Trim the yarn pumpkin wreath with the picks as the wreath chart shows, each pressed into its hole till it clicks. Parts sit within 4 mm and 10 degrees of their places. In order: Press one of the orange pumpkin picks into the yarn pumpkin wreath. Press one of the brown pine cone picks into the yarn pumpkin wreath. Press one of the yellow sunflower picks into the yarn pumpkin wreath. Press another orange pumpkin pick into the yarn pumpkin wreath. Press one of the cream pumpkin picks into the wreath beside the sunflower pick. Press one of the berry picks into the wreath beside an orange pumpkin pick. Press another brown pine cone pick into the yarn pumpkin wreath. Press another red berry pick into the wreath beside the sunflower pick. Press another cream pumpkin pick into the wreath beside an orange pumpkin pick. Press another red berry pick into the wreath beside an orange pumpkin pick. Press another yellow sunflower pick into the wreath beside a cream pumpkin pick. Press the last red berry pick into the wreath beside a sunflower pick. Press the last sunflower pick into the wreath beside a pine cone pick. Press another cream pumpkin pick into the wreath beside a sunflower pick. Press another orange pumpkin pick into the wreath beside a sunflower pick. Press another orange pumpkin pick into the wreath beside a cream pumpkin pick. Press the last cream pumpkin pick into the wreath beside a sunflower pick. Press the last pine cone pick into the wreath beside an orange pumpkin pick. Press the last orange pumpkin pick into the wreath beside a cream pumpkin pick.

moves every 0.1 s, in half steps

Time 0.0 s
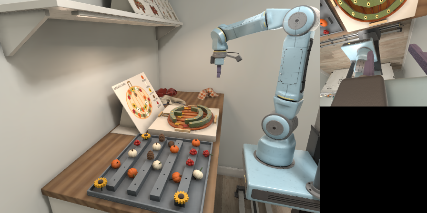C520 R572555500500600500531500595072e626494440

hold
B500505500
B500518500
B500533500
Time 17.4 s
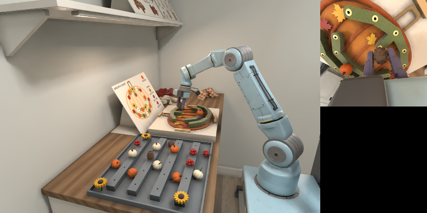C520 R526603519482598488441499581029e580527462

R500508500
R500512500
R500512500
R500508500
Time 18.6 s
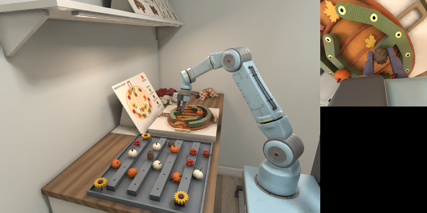C520 R526608519482598488441499581029e579528463

hold
hold
R500506500
R500496500
R500492500
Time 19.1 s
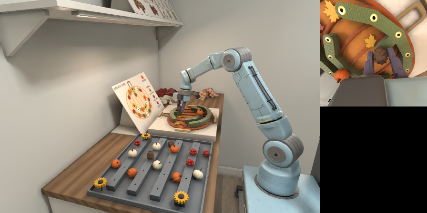C520 R526608519482598488441499581029e579528463

hold
hold
hold
R500498500500500500521
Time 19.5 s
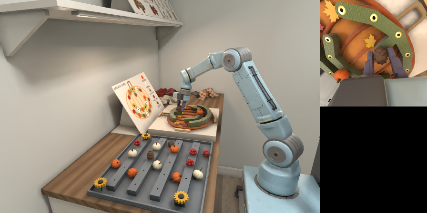C520 R526607519482598488441499581030e579528463

hold
hold
hold
R500496500
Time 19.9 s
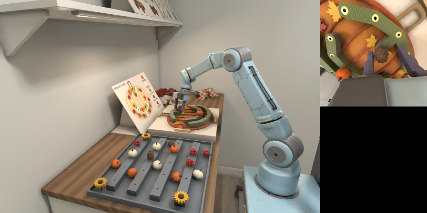C520 R526607519482598488441499581051e579528463

R500476496
R497456488500498500500
R475456463500494500500
R453468436500490500500e488486461
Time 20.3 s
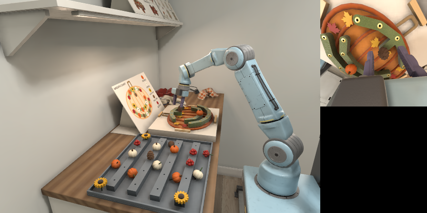C520 R523599514482598488439499579051e580526460

R438480414500488500500
R432488406500486500500
R428496402500486500500
R426500398500488500500
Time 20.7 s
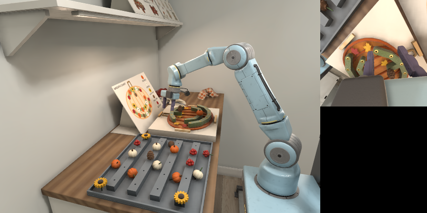C520 R510597495483598486432499573051e576524450

R426502398500488500500
R429506403500488500500
R429512403500488500500
R433514408500490500500
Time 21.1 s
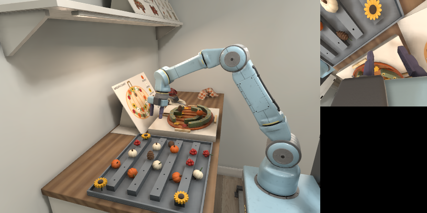C520 R492598471485598485425499566051e570524443

R440518418500490500500
R451522435500490500500
R466528452500492500500
R475530468500494500500
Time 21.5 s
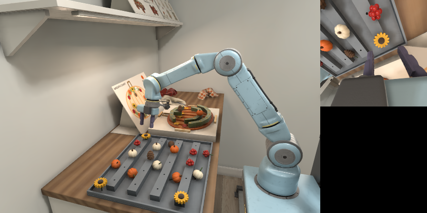C520 R483604457487598484421499561051e563528440

R487520482
hold
hold
hold
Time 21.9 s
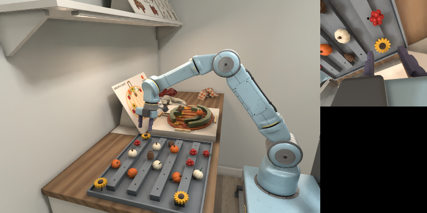C520 R482606456487598484420499560051e561529439

R500522500
R500542500
R500548500
R503540501
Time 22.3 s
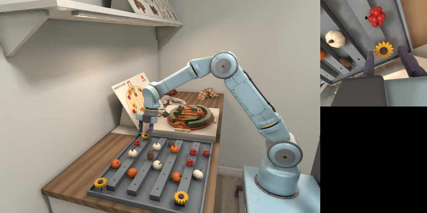C520 R481612456486598484420499560051e559530440

R501528502e488508499
R496514502
R497504499
hold
hold
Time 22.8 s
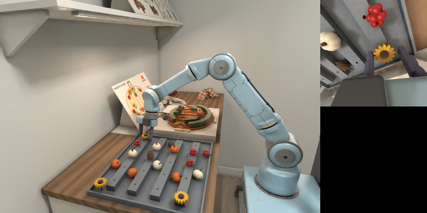C520 R481617456487598484420499560051e558531440

R500500500500500500460
R498500501500500500460
R498500501500500500460
R501500502500500500490
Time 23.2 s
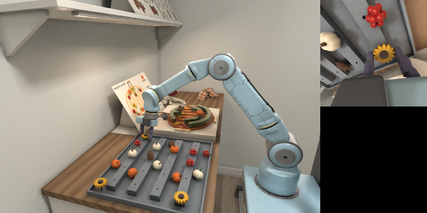C520 R481617456487598484420499560042e557531440

R501500502500500500490
R500500500500500500490
hold
hold
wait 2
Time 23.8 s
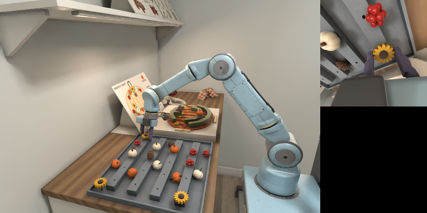C520 R481617456487598484420499560042e557531440

R500476500
R504450503
R520436513500502500500
R539438525500506500500
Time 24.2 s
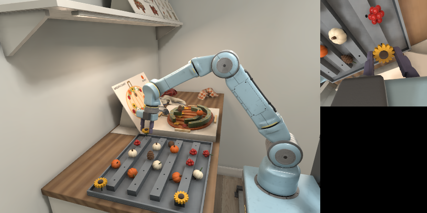C520 R483608458486598484420499561042e561529440

R565446542500510500500
R586458554500510500500
R593470559500510500500
R597478562500510500500
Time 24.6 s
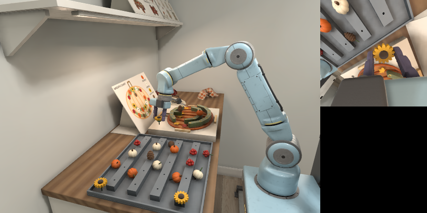C520 R500598469485598485425498566042e575521440

R599486563500510500500
R597492562500510500500
R587498556500510500500
R576502547500508500500
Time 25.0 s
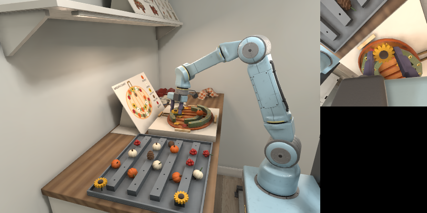C520 R518596481483598486430498571042e587517440

R565508542502506499500
R550514534502506499500
R534522524500506500500
R521524512500504500500
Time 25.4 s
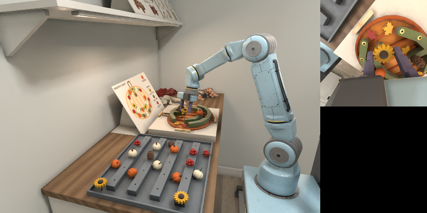C520 R532599489482598488434497575042e591516441

R510518506
hold
R500500500
hold
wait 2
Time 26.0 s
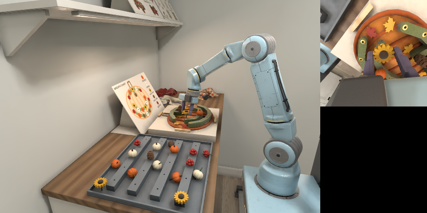C520 R533601490482598488435497576042e591516442

R498504501
R496506502
R496508500
R497508499
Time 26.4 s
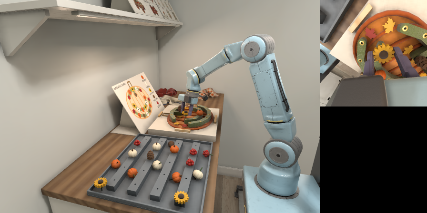C520 R532603490483598488435497576042e591516442

R500512500
R502512499
R500508500
hold
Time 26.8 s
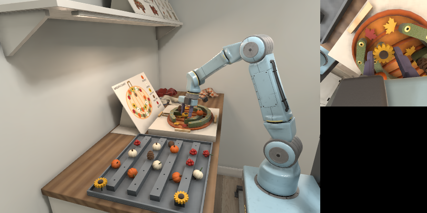C520 R533605490483598488435498576042e590517443

hold
hold
R500512500
R500522500
R500524500
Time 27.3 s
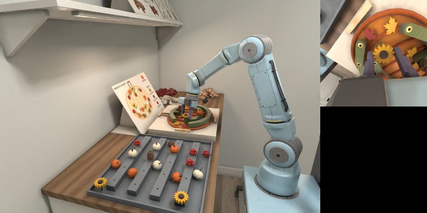C520 R532607490482598488435497576042e589517444

R502520499
R500520500
hold
hold
R500506500
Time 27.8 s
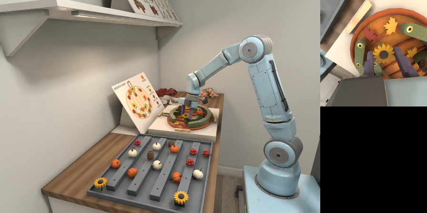C520 R533607490482598488434497575042e589517444

R500496500
R500492500
hold
hold
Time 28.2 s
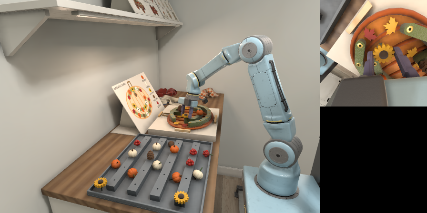C520 R533606490482598487435498576042e589517444

hold
R500498500502500499510
R500498500502500499508
hold
hold
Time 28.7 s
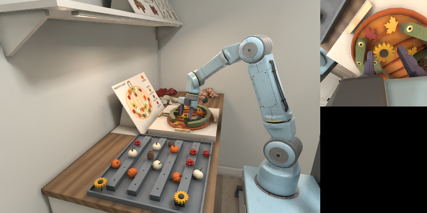C520 R533606490483598488435498576050e589517443

R501488497500500500500
R501464493498498501500
R494452470498492501500
R482460435499486498500
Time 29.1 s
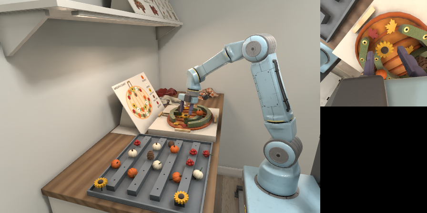C520 R532600487482598487433498574050e592515440

R470476406499482498500
R463488387500478500500
R463498382500478500500
R463504378499480498500
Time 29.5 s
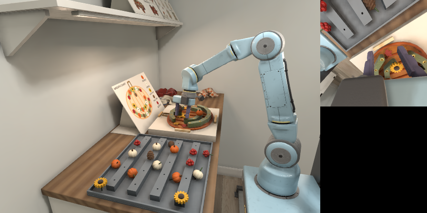C520 R526596467485598485423498564050e595513432

R463510382499480498500
R462514385500480500500
R465520392498482501500
R471526409498484501500
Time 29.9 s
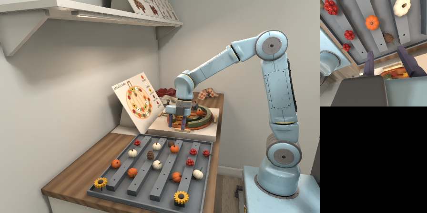C520 R517599438489598482414499550050e593513427

R478530433500486500500
R485536452499488498500
R491530473499492498500
hold
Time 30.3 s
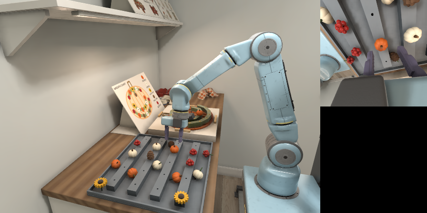C520 R514606427491598481409500542050e587514426

R499502498
hold
hold
R501522502500500500494
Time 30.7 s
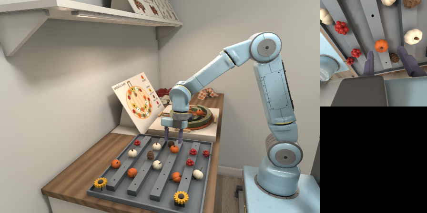C520 R514607427491598481409500542050e587514426

R501544502
R500548500
R502540499
R500526500
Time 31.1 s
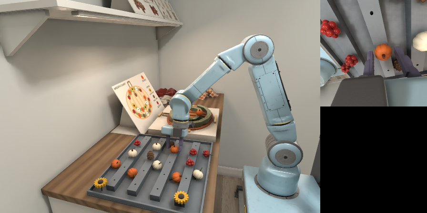C520 R514617427491598481409500542044e582516428

R496514502
hold
hold
R500500500
hold
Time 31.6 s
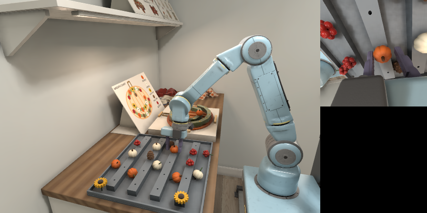C520 R513618427491598481409500542044e581517429

R500500500500500500460
R500500500500500500460
R500500500500500500460
R500500500500500500464
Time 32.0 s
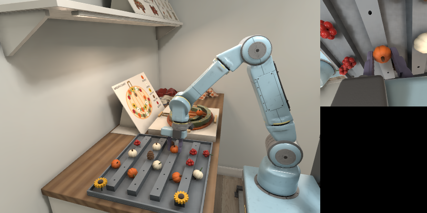C520 R513618427491598481409500542035e581517429

hold
hold
R500474500
R502448504
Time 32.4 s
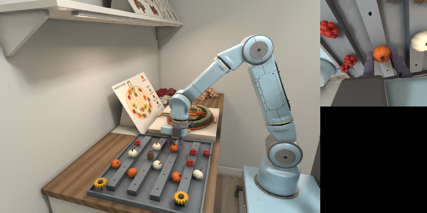C520 R513614427491598481409500542035e582516428

R508434521500506500500
R512434543500510500500
R524440573500514500500
R531454596500518500500
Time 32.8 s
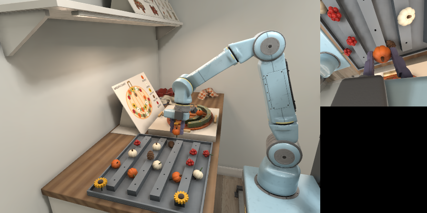C520 R517600439489598482413499550035e591513427

R535466610498518501500
R535474610500516500500
R537480613500516500500
R535484614500516500500
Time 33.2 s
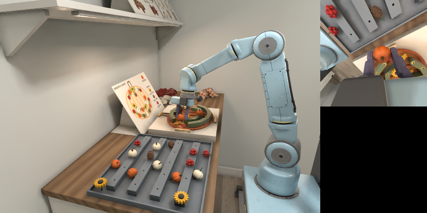C520 R525595464486598483421499561035e595513431

R536490611500514500500
R537492613502514499500
R536496616501516497500
R535498614500516500500
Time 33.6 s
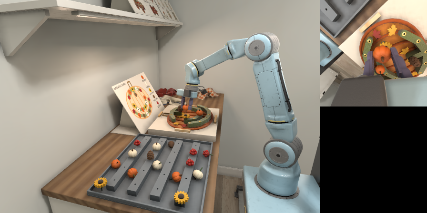C520 R533593489485598485428500570035e593515440

R537500613500516500500e479518548
R538502615500516500500
R535508614500516500500
R537512613500516500500
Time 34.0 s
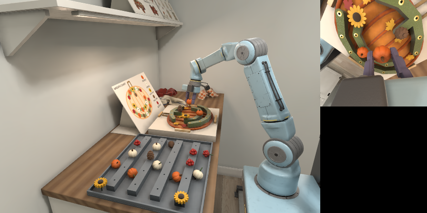C520 R541594515483598486437500578035e589520452

R532514602502516499500
R528516589502514499500
R522518572500512500500
R517522558501512502500
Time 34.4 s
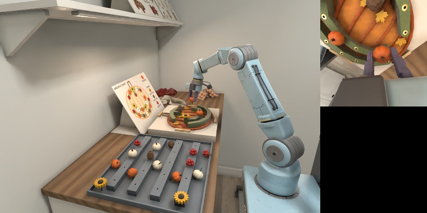C520 R546598533482598488446500584035e586527465

R510528539503510501500
R507528523502506499500
R503518510
hold
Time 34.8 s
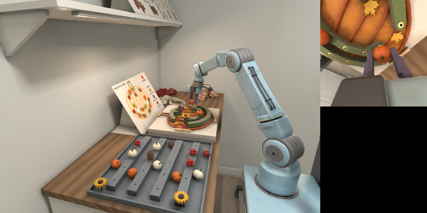C520 R548603538482598490449499586035e585530470

hold
hold
hold
R499504498
R499506498
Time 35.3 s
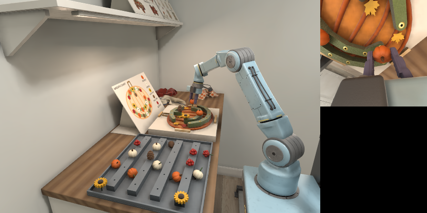C520 R548603538482598490449499586035e585530470

R499508498
R500510500
R500512500
R500512500
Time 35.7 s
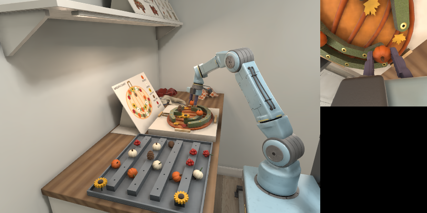C520 R547605538482598490449499586035e585530470

hold
R500502500
hold
hold
R500512500
